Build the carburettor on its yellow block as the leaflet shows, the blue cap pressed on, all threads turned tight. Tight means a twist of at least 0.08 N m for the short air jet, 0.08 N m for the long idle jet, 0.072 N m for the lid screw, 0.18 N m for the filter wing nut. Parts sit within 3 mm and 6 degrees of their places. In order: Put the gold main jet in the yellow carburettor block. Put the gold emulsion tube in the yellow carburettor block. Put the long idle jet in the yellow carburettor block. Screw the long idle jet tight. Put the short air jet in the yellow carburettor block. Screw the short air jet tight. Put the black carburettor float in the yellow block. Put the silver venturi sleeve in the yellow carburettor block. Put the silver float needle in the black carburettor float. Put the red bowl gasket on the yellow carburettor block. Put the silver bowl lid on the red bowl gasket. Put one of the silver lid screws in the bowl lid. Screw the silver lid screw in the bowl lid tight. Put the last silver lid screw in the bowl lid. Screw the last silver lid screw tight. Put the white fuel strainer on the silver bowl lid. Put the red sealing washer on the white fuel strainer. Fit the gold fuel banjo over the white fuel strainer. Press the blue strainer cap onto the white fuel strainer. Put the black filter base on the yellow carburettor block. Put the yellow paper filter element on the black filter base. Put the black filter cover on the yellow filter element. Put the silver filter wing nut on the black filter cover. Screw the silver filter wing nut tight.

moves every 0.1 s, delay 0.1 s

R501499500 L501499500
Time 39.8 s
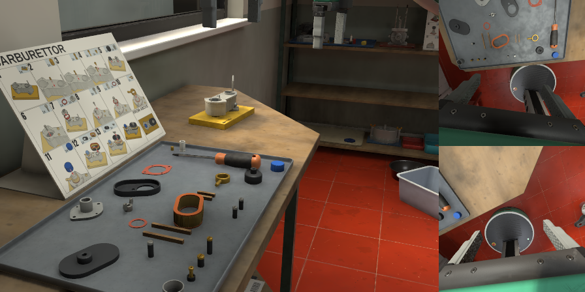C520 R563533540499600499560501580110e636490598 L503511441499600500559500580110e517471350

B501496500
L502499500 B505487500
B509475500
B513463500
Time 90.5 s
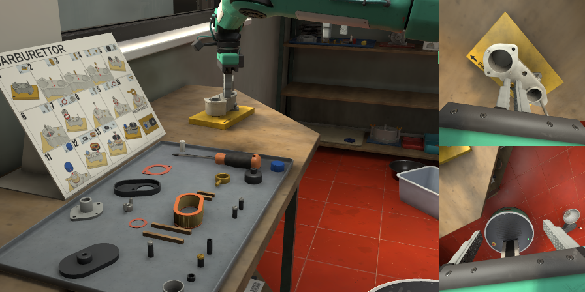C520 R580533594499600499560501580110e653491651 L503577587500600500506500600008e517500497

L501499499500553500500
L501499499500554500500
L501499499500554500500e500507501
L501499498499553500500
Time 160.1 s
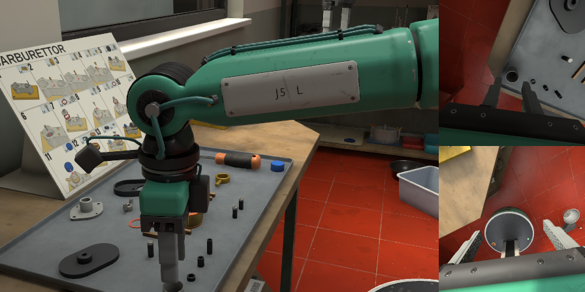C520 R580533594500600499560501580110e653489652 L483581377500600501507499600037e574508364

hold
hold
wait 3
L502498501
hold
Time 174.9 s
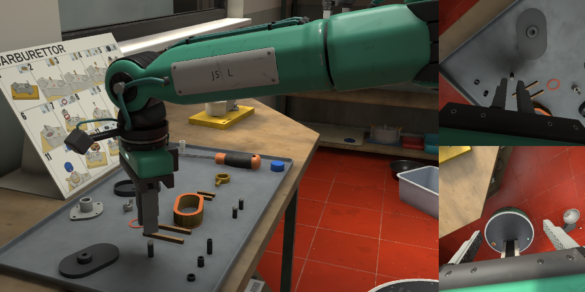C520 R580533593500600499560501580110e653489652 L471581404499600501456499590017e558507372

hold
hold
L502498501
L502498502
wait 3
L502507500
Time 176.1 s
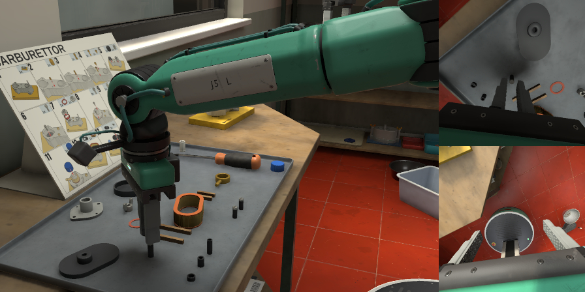C520 R580533593500600499560501580110e653489652 L472587405499600500456500590017e557507373

L501501500
hold
hold
L501499500500500500483
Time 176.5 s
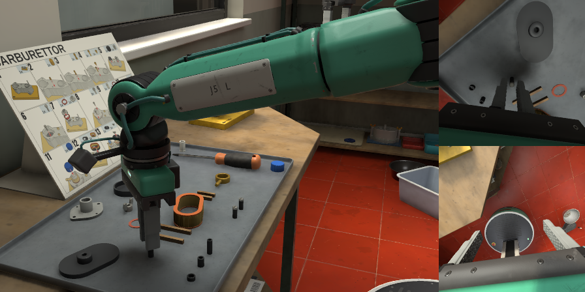C520 R580533593500600499560501580110e653489652 L472588405499600500456500590017e556507373

hold
hold
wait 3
L502495501
L502490501
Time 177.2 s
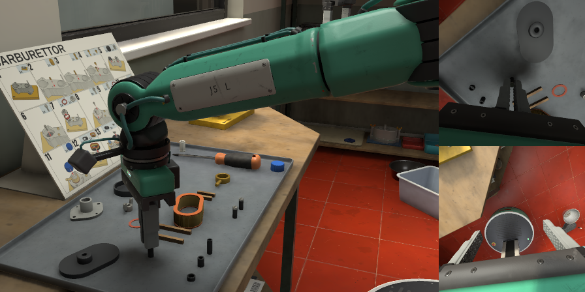C520 R580533593500600499560501580110e653489652 L472587405499600500457500590008e556507373

L501486500
L501484500
L501479500
L502475502
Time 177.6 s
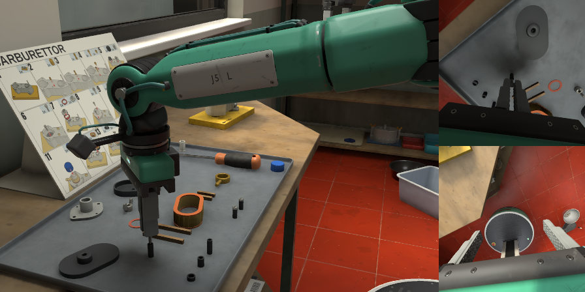C520 R580533593500600499560501580110e653489652 L471581405499600500457500590008e558507372

L503473514500503500500
L505474529500506500500
L506481543500507500500
L507490550500508500500
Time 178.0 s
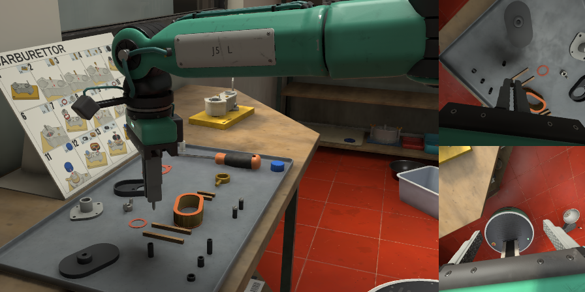C520 R580533593500600500560501580110e653489652 L473571416499600500463500593008e556506373

L508494553500508499500
L508494553501508500500
L508494554501508500500
L509494554500508500500
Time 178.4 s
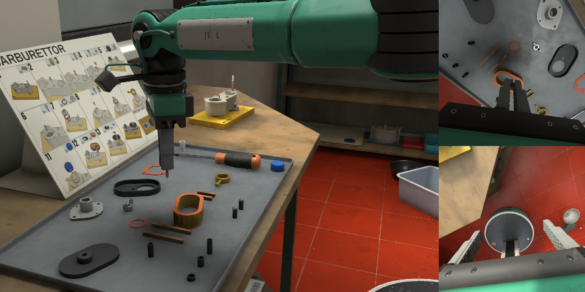C520 R580533593500600500560501580110e653489652 L476568439499600500475500597008e548506379

L509494554500508500500
Re499502500 L508494554501508500500e474496524
L508495553501508500500
L508493553500508500500
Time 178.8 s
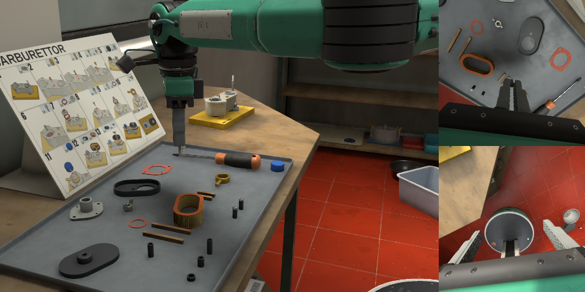C520 R580533594500600500560501580110e653489652 L479566463499600501487499599008e537505389

L508495553500508500500
L508494553501508500500
L508494554501508500500
L508494554500508500500e475495540
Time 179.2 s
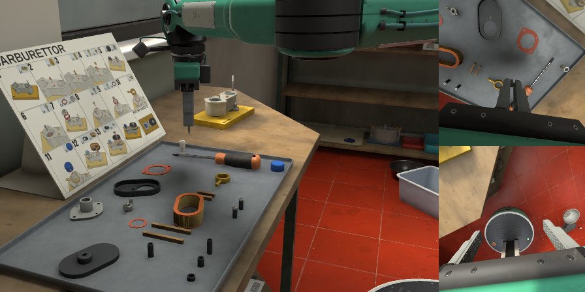C520 R580533593500600500560501580110e653489652 L482564487500600501499499600008e525504403

L508494553500508501500e477492541
L508494554501508501500
L509494554501508500500
L508494553500508500500
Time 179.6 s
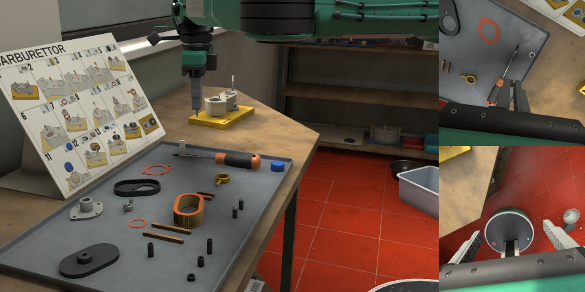C520 R580533594500600500560501580110e653489652 L485563508500600501510499599008e518502417

L508495553500509500500
L509496554500509500500
L509496553501508501500e490496551
L508497553501508501500
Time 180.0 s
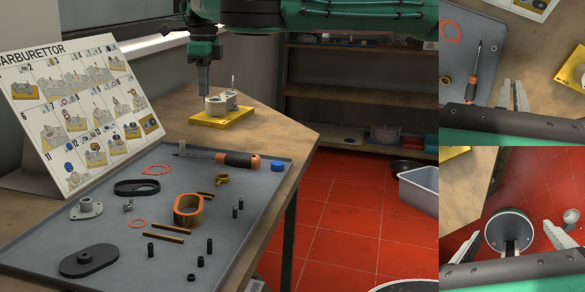C520 R580533594500600500560501580110e653489652 L489561535500600500525500597008e510501443

L508497553501508501500
L508499553500508500500
L508499553500508500500
L508499553501508501500e505499553
